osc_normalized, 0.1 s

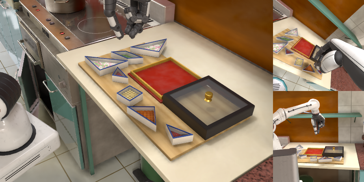R 357 -273 322, 0 0 -100, 94 -34 0, 12, tips 21 50 176, 33 83 178, 9 83 178, -14 57 94, -31 55 85. Base. Camera -262 -807 709, 63 50 -59, 62 -78 1

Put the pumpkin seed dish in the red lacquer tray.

[0.072, 0.034, -0.049, 0.004, 0.007, 0.018, 0.82, 0.000, 0.000, 0.000, 0.000, 0.000, 0.000, 0.000, 0.000, 0.000, 0.000, 0.000, 0.000, 0.000, 0.000, 0.000, 0.000, 0.000, 0.000]
